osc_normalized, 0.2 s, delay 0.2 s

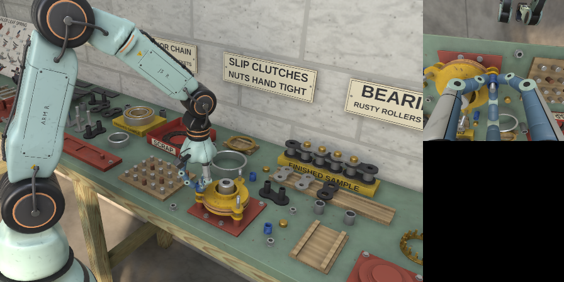R 334 -161 91, 0 0 -100, 43 91 0, 16, tips 0 -17 146, 14 8 146, -14 8 146. Base. Camera -337 -685 707, 71 51 -49, 59 -81 0

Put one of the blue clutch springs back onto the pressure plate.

[0.000, 0.000, 0.036, 0.000, 0.000, 0.000, 0.62, 0.000, -0.033, 0.002, 0.033, 0.016, 0.001, -0.027, 0.016, 0.002, 0.000, 0.000, 0.000]
